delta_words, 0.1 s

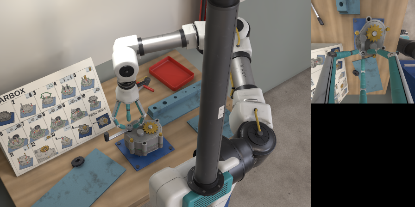R -85 1196 996, 0 100 0, 10 0 -100, 31, tips 0 -22 199, 19 11 199, -19 11 199. Base. Camera 1342, 1 74 68, 100 -1 0

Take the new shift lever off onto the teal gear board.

R down 13 near 1 tipaway 0 open 1t500500500i501500500m499500500 B500500500
